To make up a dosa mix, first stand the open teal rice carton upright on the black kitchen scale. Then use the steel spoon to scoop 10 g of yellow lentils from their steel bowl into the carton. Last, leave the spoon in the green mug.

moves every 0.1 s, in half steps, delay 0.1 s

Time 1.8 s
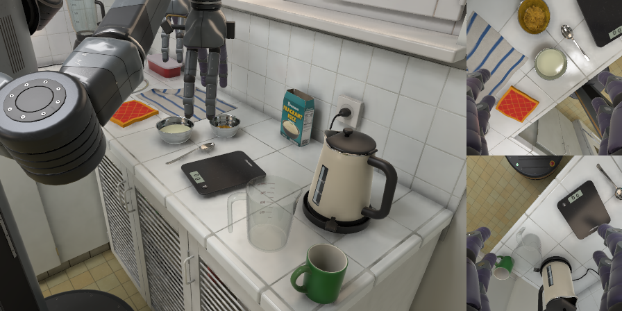C531 R485581443500600500511500599151t522413676i522587676m478587676r478413676e445555351 L455586550500600500489500401151t522588676i522412676m478412676r478588676e353500567

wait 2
L502502500
L506504501502500500500
L512508503504500498500e511510509
L516512504506500497500e513514511
L520516502508498497500e521516514
L526518503508498497500e526518517
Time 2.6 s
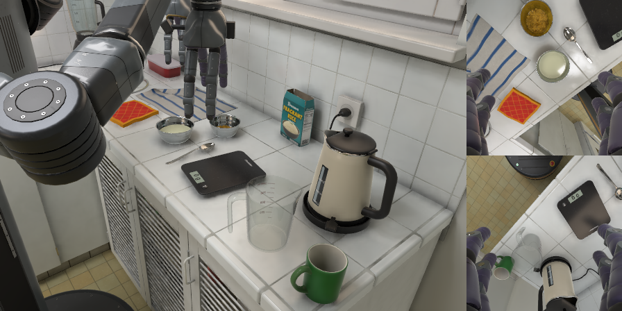C531 R485581443500600500511500599151t522413676i522587676m478587676r478413676e445555351 L459589551501600504489505401151t522588676i522412676m478412676r478588676e356502570

L532520504509500495500e532524518
L536522504511498493500e532526518
L540524502513498493500e536530520
L546526501513498491500e538534522
L552526500511496487500e540538521
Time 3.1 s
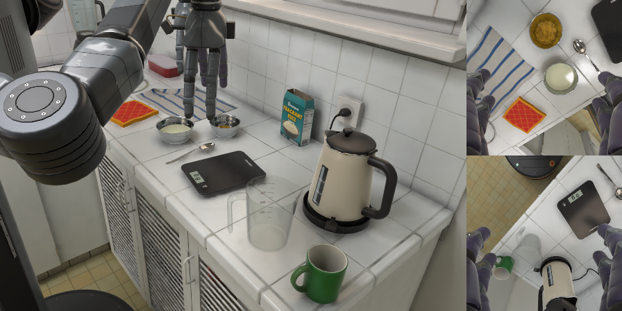C531 R485581443500600500511500599151t522413676i522587676m478587676r478413676e445555351 L468595552506599513491514401151t522588676i522412676m478412676r478588676e366510575

L555528498512494485500e542542519
L559528496512494485500e544548519
L563526493510494483500e547550515
L568524489510494479500e547548511
L570526488509492477500e543554511
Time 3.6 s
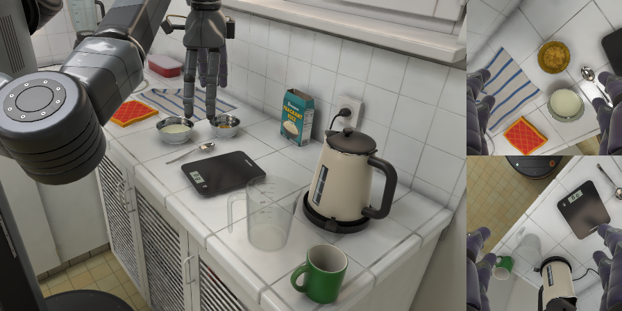C531 R485581443500600500511500599151t522413676i522587676m478587676r478413676e445555351 L485602552518596523499524403151t522588676i522412676m478412676r478588676e379524580

L570524486507490477500e547560507
L570522482505490476500
L571520480503490474500
L571518480503488474500
L567514477501486474500
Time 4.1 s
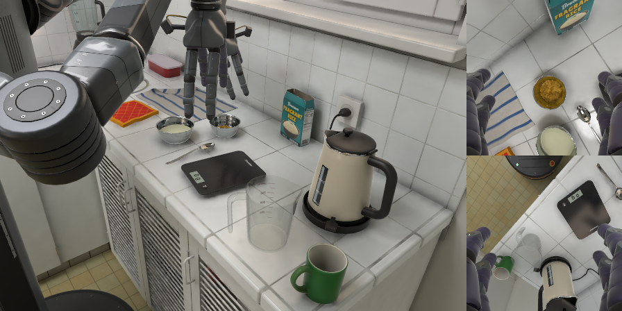C531 R485581444500600500511500599151t522413676i522587676m478587676r478413676e445555351 L507609547536588531516526405151t522588676i522412676m478412676r478588676e392541581

L563514477499486474500
L561512477497486473500
L557510478497486473500e530556487
L553510480497486475500e528556485
L546510481496486477500e524552485
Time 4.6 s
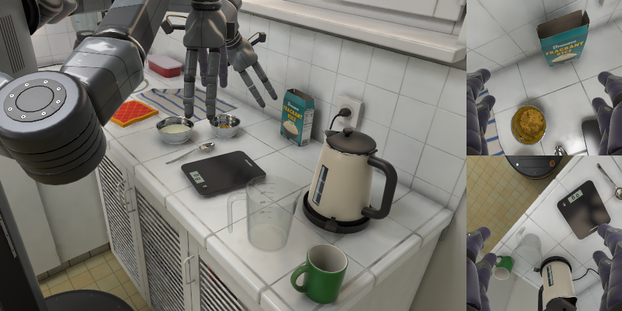C531 R485581443500600500511500599151t522413676i522587676m478587676r478413676e445555351 L522612542549580534533519408151t522588676i522412676m478412676r478588676e401557577

L542506483494488477500e518550484
L536508484494488479500e516544484
L532506487496488481500e514542483
L527502489496490483500e512534485
L523506490495492487500e509530487
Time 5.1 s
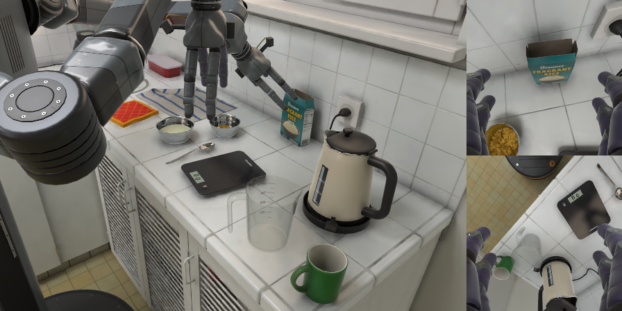C531 R485581443500600500511500599151t522413676i522587676m478587676r478413676e445555351 L534614538559572537547506412151t522588676i522412676m478412676r478588676e406569573

L519504492497492490500e509524489
L513502493497494492500e505520491
L509500495497496494500
L506500497498496496500
hold
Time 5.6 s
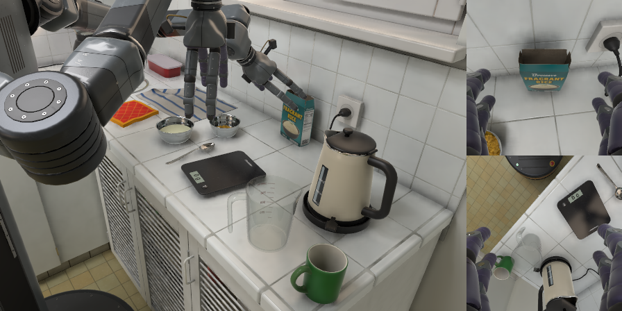C531 R485581443500600500511500599151t522413676i522587676m478587676r478413676e445555351 L537614537562569538552500415151t522588676i522412676m478412676r478588676e408574570

hold
L500502500
L506508505
L515518510
L532532520
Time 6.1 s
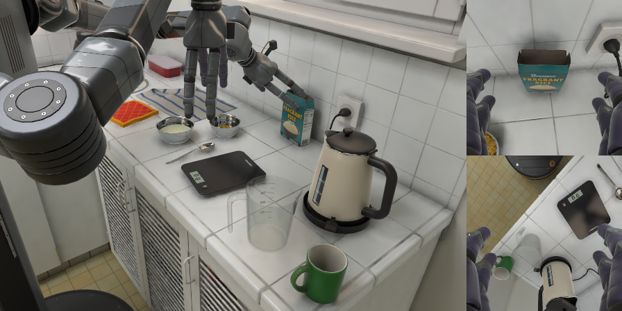C531 R485581443500600500511500599151t522413676i522587676m478587676r478413676e445555351 L539616538562569538553500415151t522588676i522412676m478412676r478588676e408575569

L545546527
L551552530502502498500
L549552530
L542546525
L532536520
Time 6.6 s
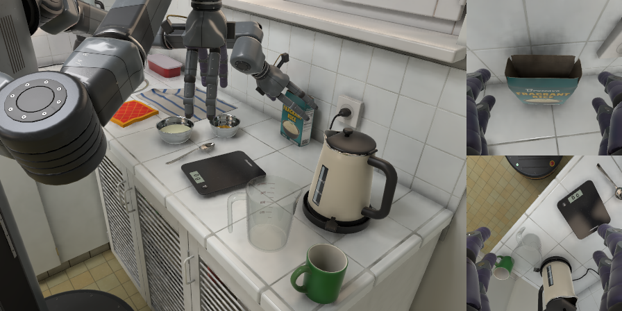C531 R485581443500600500511500599151t522413676i522587676m478587676r478413676e445555351 L551628545562568539552501415151t522588676i522412676m478412676r478588676e413582564

L521524514
L511512509
L506504503
hold
hold
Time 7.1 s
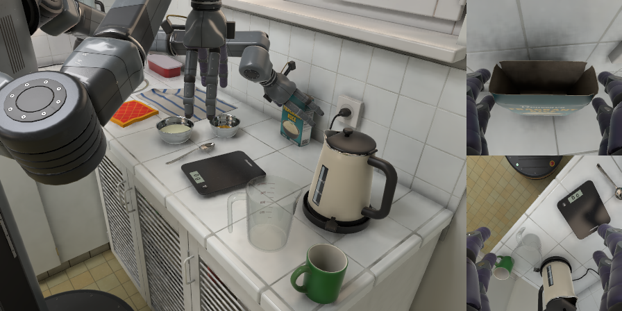C531 R485581443500600500511500599151t522413676i522587676m478587676r478413676e445555351 L555633547563568539552501415151t522588676i522412676m478412676r478588676e415583562

hold
Lt500492500i500509500m500509500r500491500
Lt500488500i500512500m500512500r500488500
Lt500489500i500511500m500511500r500489500
Lt500492500i500511500m500511500r500489500
Lt500495500i500511500m500511500r500489500
Lt500495500i500511500m500511500r500489500
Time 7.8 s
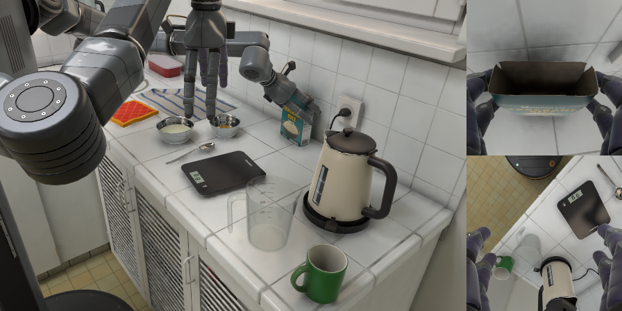C531 R485581443500600500511500599151t522413676i522587676m478587676r478413676e445555351 L555633547563568539552500415121t522572676i522431676m478431676r478569676e415583562

Lt500494500i500511500m500511500r500489500
Lt500493500i500497500m500498500r500501500
Lt500492500i500496500r500501500
Lt500502500i500503500m500502500r500498500
Lt500499500i500512500m500512500r500490500
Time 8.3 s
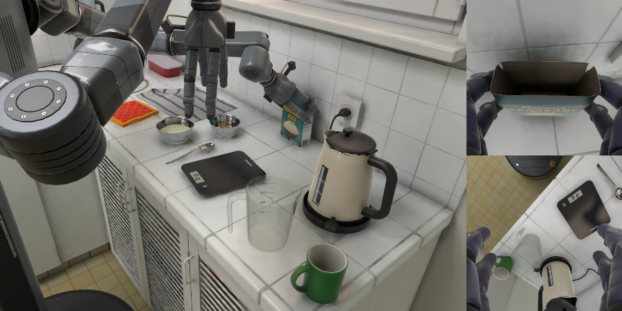C531 R485581443500600500511500599151t522413676i522587676m478587676r478413676e445555351 L555633547563568539552501415113t522565676i522432676m478433676r478566676e415583562

Lt500493501i500520501m500520501r500482501
Lt500488500i500522500m500523500r500478500
Lm500520500
Lr500477500
Lt500489501
hold
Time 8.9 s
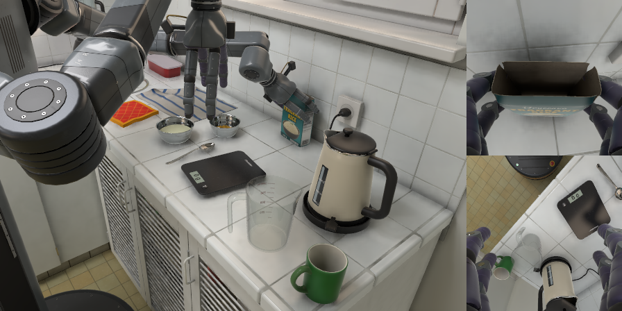C531 R485581443500600500511500599151t522413676i522587676m478587676r478413676e445555351 L555633547563568539552500415108t522565676i522437676m478437676r478565676e415583562

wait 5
R496500485e494488479 L500490498
R490500467e487470454 L498478498
R483498436e474446425 L496458496
R473498413e459434401 L489446489500498500500
R471496398e441432395 L473450471500494500500
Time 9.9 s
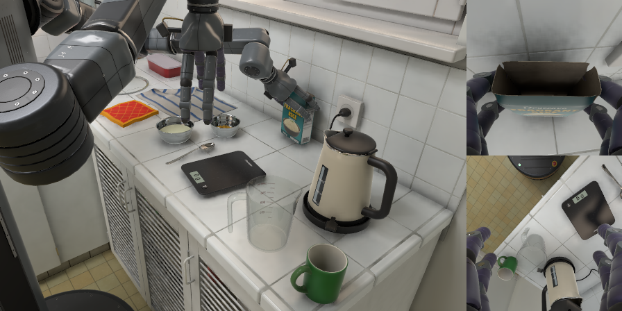C531 R483581434500600499511500599151t522413676i522587676m478587676r478413676e440545336 L555628547563568538552500415108t522565676i522437676m478437676r478565676e415582563

R470498394e429438396 L455466455500492500500
R470498392e426462407 L442484439500490500500
R470498394 L433496430500488500500
R471500396 L428502424500488500500
R471500394 L426500421502486500500
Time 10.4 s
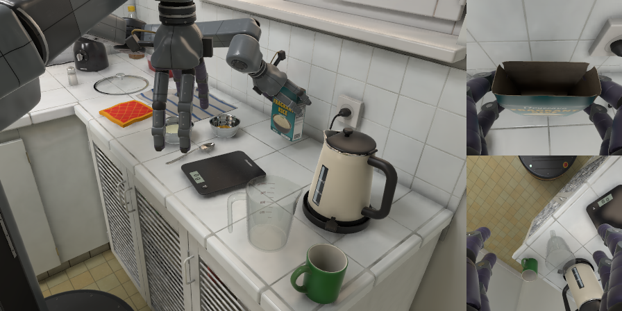C531 R474581403501600501511499599151t522413676i522587676m478587676r478413676e419538311 L539622531559568544560500420108t522565676i522437676m478437676r478565676e413582564

R470500394 L426500421500486502500e519492494
R470500394 L426498421500486502500e530472497
R471500394 L428498426500486500500e535472494
R471500394 L426502423500488502500e538480486
R471500394 L428500424500486502500e544482481
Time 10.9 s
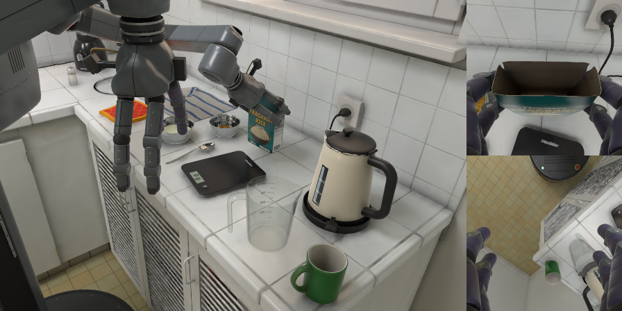C531 R466581374501600501511499599151t522413676i522587676m478587676r478413676e394540296 L519622510553568551569500428108t522565676i522437676m478437676r478565676e420577562

R471498396 L428500424500486502500e549482473
R471500400 L428500424500486502500e552484470
R474500407 L430502426500488502500e555484462
R481500432 L442512439500490502500e550482463
R489498458 L459520455500492500500e540486468
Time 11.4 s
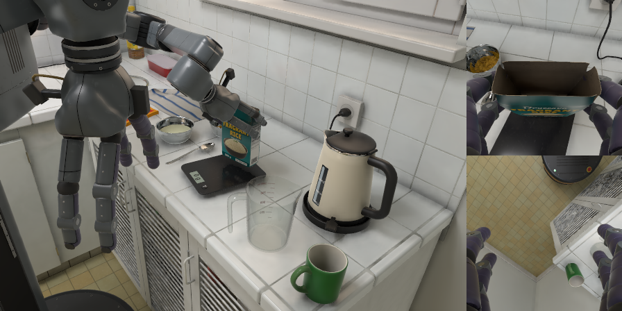C531 R459581350500600501511499599151t522413676i522587676m478587676r478413676e371541290 L501623492548568556576500435108t522565676i522437676m478437676r478565676e433573554

R496500483 L478526477e525492479
R500500496 L491526493500498502500e513494489
L496516498e509492495
L498506498e506490497
hold
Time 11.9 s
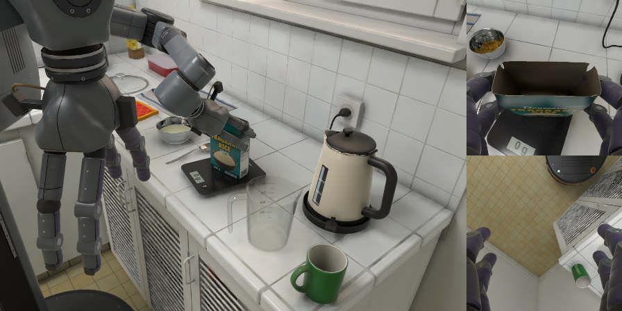C531 R458581346500600500511500599151t522413676i522587676m478587676r478413676e369541290 L497629488546568557578500437108t522565676i522437676m478437676r478565676e437570551

L498500500
hold
hold
hold
hold
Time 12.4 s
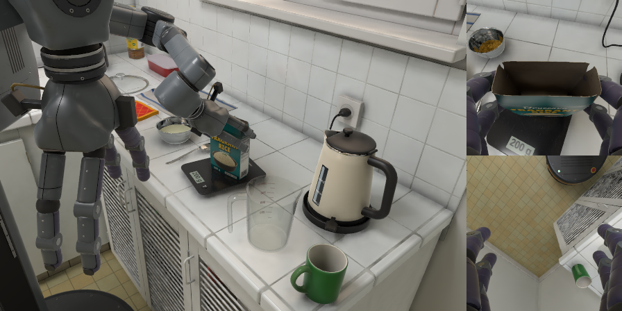C531 R458581346500600500511500599151t522413676i522587676m478587676r478413676e369541290 L497629488546568557578500437108t522565676i522437676m478437676r478565676e437570551

Lt500491501i500517501m500517501r500480501
Lt500498502i500506503m500506503r500491503
Lt500511502i500491503m500497503r500502503
Lt500519500i500484501m500480500r500518501
L502504502i500478498m500482499
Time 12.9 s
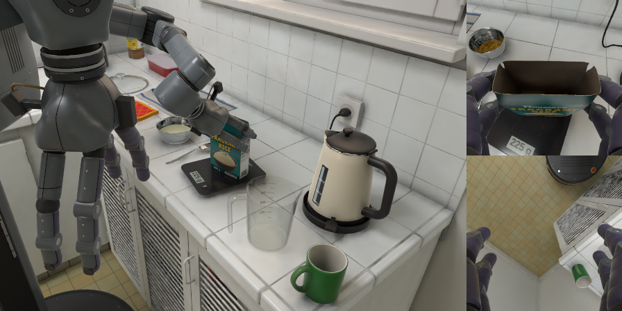C531 R458581346500600500511500599151t522413676i522587676m478587676r478413676e369541290 L497628487546568557578500437121t522572678i522432679m478434678r478568678e437570551

L502502502t500507498i500484497m500483497r500516497
Lt500505499m500491498r500508498
Lt500503499
Lt500503500
Lt500501500
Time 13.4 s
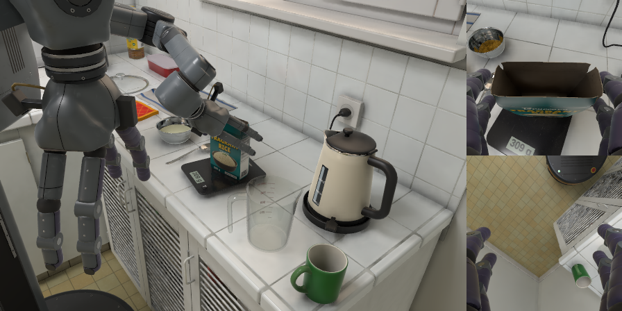C531 R458581346500600500511500599151t522413676i522587676m478587676r478413676e369541290 L497629488546568557578500437151t522587676i522413676m478412676r478588676e437570551

hold
Le494514499
Le490522499
Le490522499
L498496500t500494500i500506500m500506500r500494500
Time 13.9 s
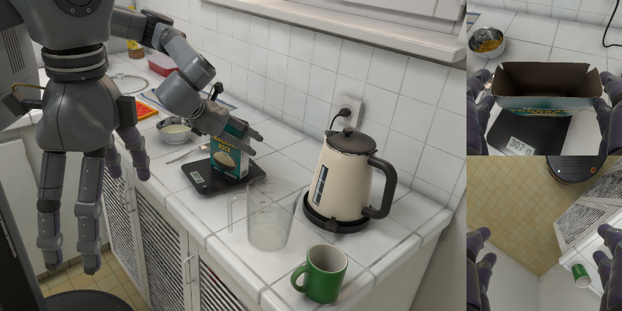C531 R458581346500600500511500599151t522413676i522587676m478587676r478413676e369541290 L497629488546568557578500437151t522588676i522413676m478412676r478588676e435574551

L498490498496498504500t500488500i500512500m500512500r500488500
L500476498489498507500t500489500i500512500m500512500r500489500
L498458496482496514500t500492500i500511500m500511500r500489500
L496442496476494517500t500495500i500511500m500511500r500489500
L495434493472492521500t500495500i500511500m500511500r500489500
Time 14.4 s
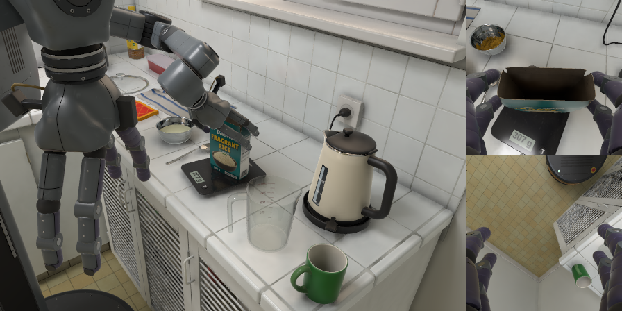C531 R458581346500600500511500599151t522413676i522587676m478587676r478413676e369541290 L496622487539577551579500439126t522574677i522429676m478428676r478572676e434571554

L494436495470490521500t500494500i500511500m500511500r500489500
L496442498470488519500t500493499i500511500m500512500r500489500
L494452499474484517500t500492499i500511500m500512500r500489500
L490468503477478511500t500491500i500511500m500512500r500489500
L485484508481472508500t500491500i500512497m500512496r500488498
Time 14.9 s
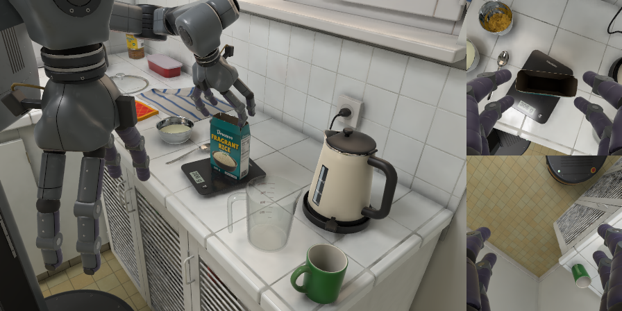C531 R458581346500600500511500599151t522413676i522587676m478587676r478413676e369541290 L494608485520593532586499449097t522562676i522446676m478447676r478555676e432568557

L483496512483468504500t500491500i500512491m500512490r500488492
L481500512484466502500t500491500i500512485m500513483r500488486
L481500512484466502500t500490500i500512484m500512485r500488483
L483500512483466504500t500488491i500510489m500510490r500489488
L483500512485466504500t500488485i500510495m500510496r500490494
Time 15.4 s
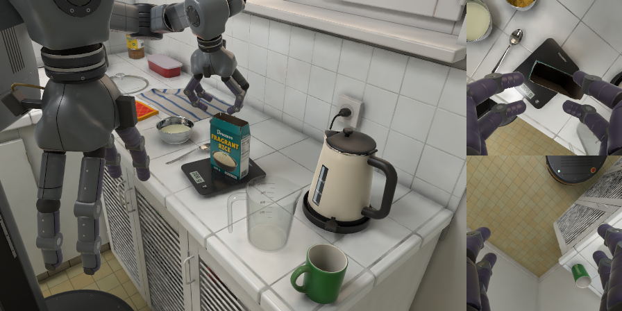C531 R458581346500600500511500599151t522413676i522587676m478587676r478413676e369541290 L488607488508598519598496481056t522544674i522469657m478469657r478532658e427569561

L482500514486466502500t500488482i500509498m500506499r500491498
L480500514484468502500t500490489i500506500m500505500
L480498514484468502500t500492495i500503500m500503500
L481500512484466502500t500493499
L481500512486466502500t500493499
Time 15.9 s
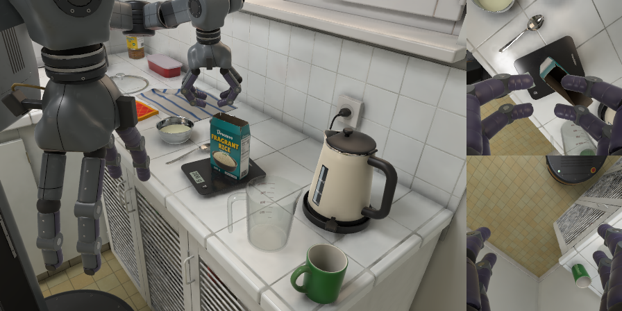C531 R458581346500600500511500599151t522413676i522587676m478587676r478413676e369541290 L483607491502600506599497514031t522527656i522477656m478477656r478523656e418567568

L481502512490466503500t500497499i500502499m500502499r500498499
L481502512492464503500i500501500m500501500r500499500
L479504510496464502500t500500499i500502499m500502499r500498499
L479504510498464500500t500499500i500499500m500499500r500500501
L479504510500464500500t500499501
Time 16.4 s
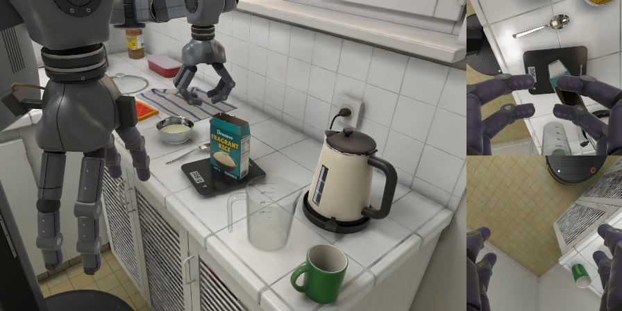C531 R458581346500600500511500599151t522413676i522587676m478587676r478413676e369541290 L477607494500600500589500546026t522524655i522478655m478479655r478522655e410562573

L477504510500462500500t500499501m500499501
L479504510500462500500
L479504510500464500500
L477504510500464500500
L477504510500462502500
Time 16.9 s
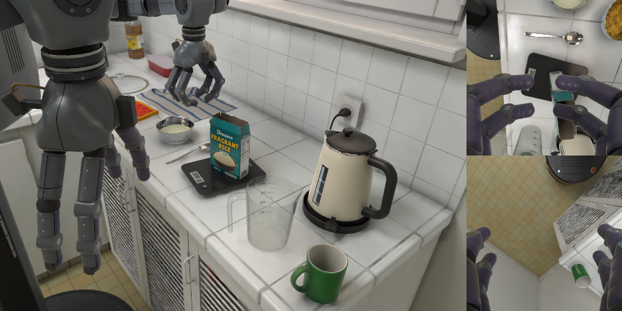C531 R458581346500600500511500599151t522413676i522587676m478587676r478413676e369541290 L472608496501600501570499572026t522523656i522477656m478477656r478522656e403556577

L479504510498462502500
L479506510498464500500
L479510510500464500500
L479514510502464500500
L483526510502464500500
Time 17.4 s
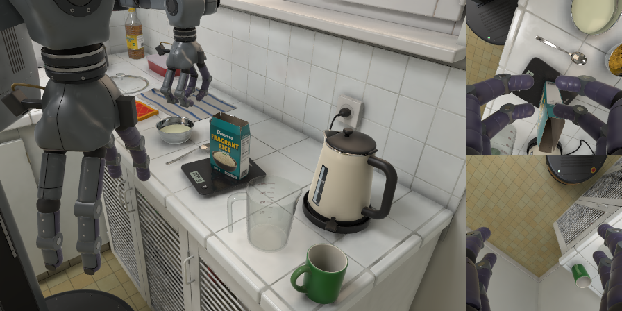C531 R458581346500600500511500599151t522413676i522587676m478587676r478413676e369541290 L466611499500600500540499592026t522523656i522477656m478477656r478522656e397549579

L487538509502464500500
L487546507502462500500
L489548509502462498500
L489548509504464498500
L487548507504464498500
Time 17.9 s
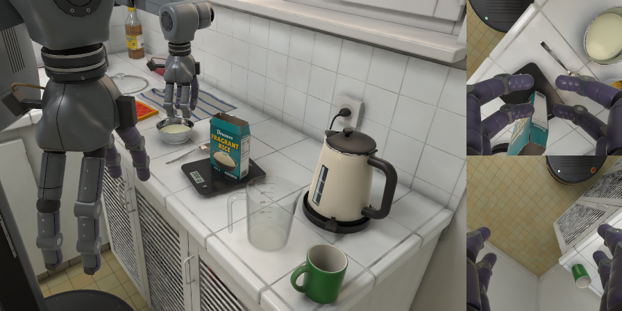C531 R458581346500600500511500599151t522413676i522587676m478587676r478413676e369541290 L462622501500600503505497600026t522523656i522477656m478478656r478522656e394546580

L489548507502464498500
L489548509502464498500
L489548509504464500500
L487546507504462500500
L487548507504462498500
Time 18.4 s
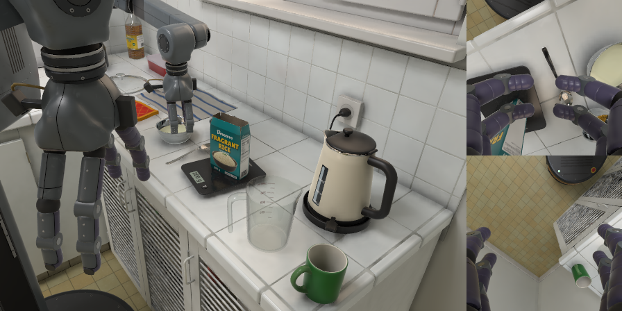C531 R458581346500600500511500599151t522413676i522587676m478587676r478413676e369541290 L459635503499600506471494595026t522523656i522477656m478478656r478522656e395549580

L489548509504464498500
L489544509502466498500
L491538505502472498500
L496522496502484498500
L499510488e498534498
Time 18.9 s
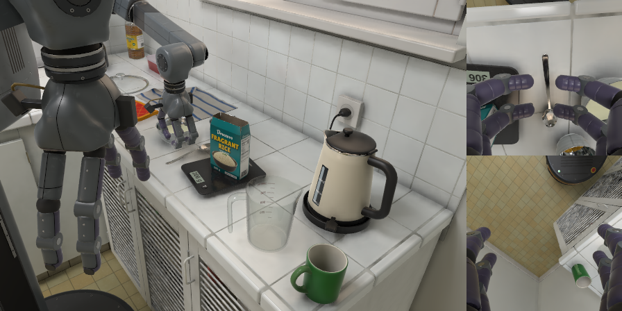C531 R458581346500600500511500599151t522413676i522587676m478587676r478413676e369541290 L457647505498600509443491582026t522523656i522477656m478478656r478522656e395553579

L499504492e490538497
L496506498500498500500e482540498
L497506506500494500500e476540497
L496506514500492500500e470536499
L498502514502494500500e480522500
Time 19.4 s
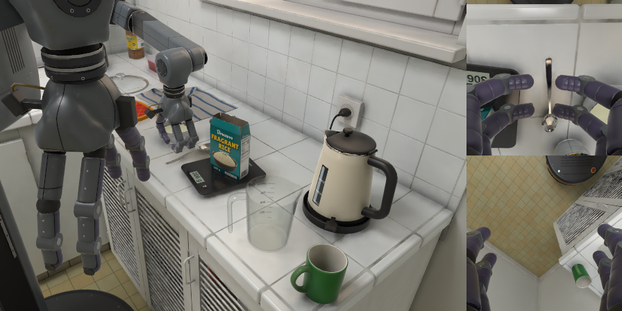C531 R458581346500600500511500599151t522413676i522587676m478587676r478413676e369540290 L456648504497600508440492580026t522523656i522477656m478478656r478522656e390562579

hold
hold
hold
L500510500500500498500e496510498
L500524504502500496500e490518499
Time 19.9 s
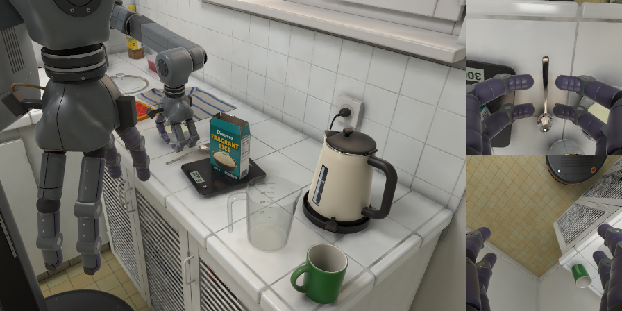C531 R458581346500600500511500599151t522413676i522587676m478587676r478413676e369541290 L456649506498600509439491578026t522523656i522477656m478478656r478522656e389564579

L501542508503498492500e483532494
L503552508503498490500e477540491
L501554506505500492500
L502548504503500494500
L502534502
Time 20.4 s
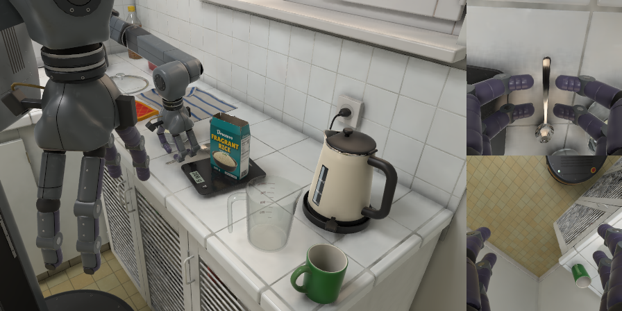C531 R458581346500600500511500599151t522413676i522587676m478587676r478413676e369541290 L457662507504599511438494578024t522523656i522479654m478478656r478522656e385572577

L500528504502500498500
L497530506i500497504
L497528508i500495505
Li500494506
Li500492506m500499501
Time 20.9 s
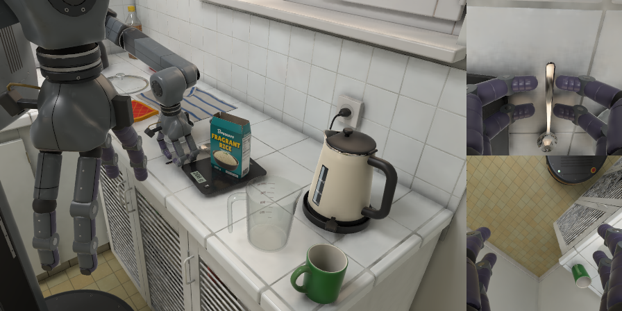C531 R458581346500600500511500599151t522413676i522587676m478587676r478413676e369541290 L456664507507599509438497579021t522523656i522482654m478480655r478522656e384571577

Li500492505
Li500492504m500496502
Li500491505
Lt500494500i500502502m500503501r500495500
L502506502502498500500i500503501e492516495
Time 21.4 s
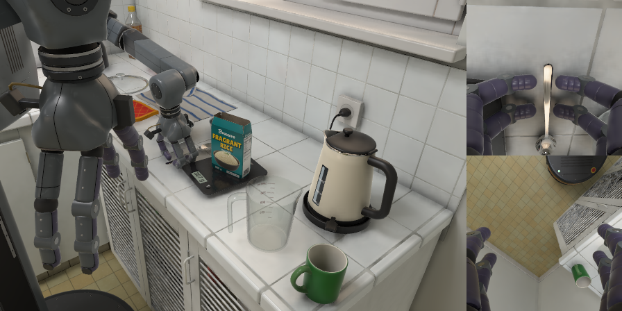C531 R458581346500600500511500599151t522413676i522587676m478587676r478413676e369541290 L456665507506599510438496579020t522521656i522482656m478480655r478521656e384572577

L500504502500500500500t500495500i500504501m500504501r500495500e488508499
Lt500497500i500504500m500505500r500495499e492510497
Lt500497500i500504501m500505500r500495500
L498502502502500500500t500497500i500504501m500505500r500495500
L500502500t500497500i500504501m500505500r500495500
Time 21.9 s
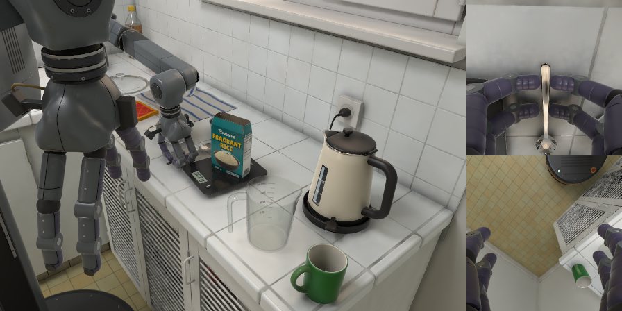C531 R458581346500600500511500599151t522413676i522587676m478587676r478413676e369541290 L457665507507599509438497579008t522514656i522487655m478487656r478514656e383572577

R500500500 Lt500501500i500499501m500505500r500501500
Lt500500499i500501500m500501499r500499499
L500504502500500500500t500498499i500503498m500503498r500495497
Lt500497499i500504498m500503498r500493497
Lm500504498
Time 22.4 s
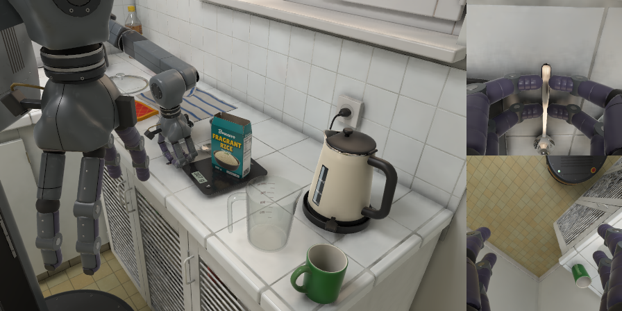C531 R458581346500600500511500599151t522413676i522587676m478587676r478413676e369541290 L457665507507599509438497579006t522513655i522488655m478490655r478513656e383572577

Lr500495498
L498500502
L500494500i500505498
L500486500e496500500
L500474500500504500500t500498498e492502499
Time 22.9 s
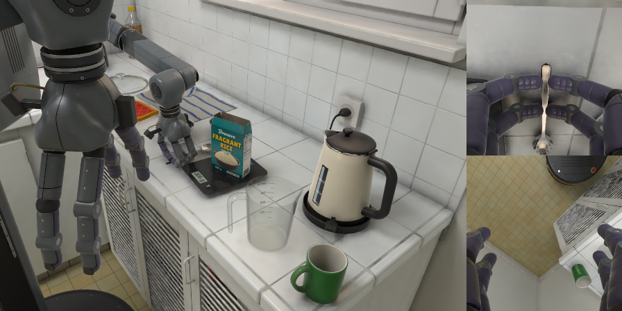C531 R458581346500600500511500599151t522413676i522587676m478587676r478413676e369541290 L457664507507599510438497579006t522513656i522488655m478490656r478511656e382572577

L502460502500510502500e490500501
L505444507502518502500r500497499e488498501
L512434515504528502500e491486505
L519432526504536504500e497468512
L527436543504538504500e491472509
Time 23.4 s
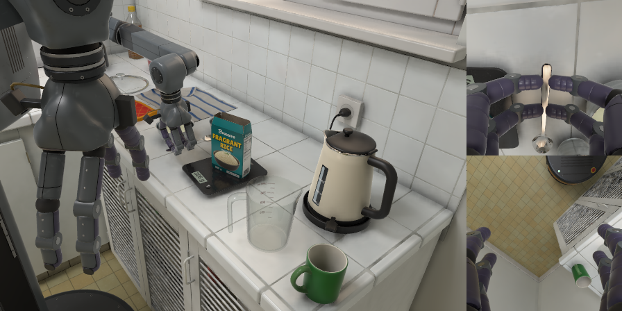C531 R458581346500600500511500599151t522413676i522587676m478587676r478413676e369541290 L459648510507599509456495590006t522514655i522489655m478490656r478511656e380569578

L536442558504538504500
L543446569504538504500
L548450574504538504500
L554456574504538504500
L559460571504538502500
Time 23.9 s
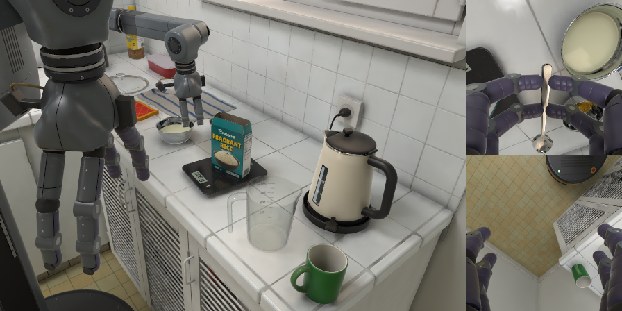C531 R458581346500600500511500599151t522413676i522587676m478587676r478413676e369541290 L471634529506599509492492599006t522514655i522489655m478490656r478511656e377566579

L563462569504538502500
L561464569504538502500
L559464565506538503500
L548472556506538503500
L534480538504538502500
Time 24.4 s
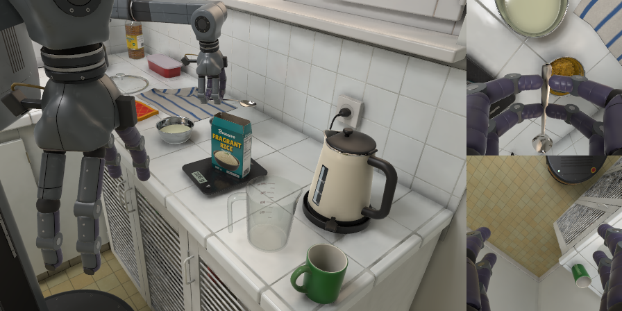C531 R458581346500600500511500599151t522413676i522587676m478587676r478413676e369540290 L486625545506599510524489596006t522514655i522489655m478490656r478511656e385557580

L520488522504542502500
L509494509504550502500
L502498500506564505500
L498500500507582507500
L498500500507594509500e498492502
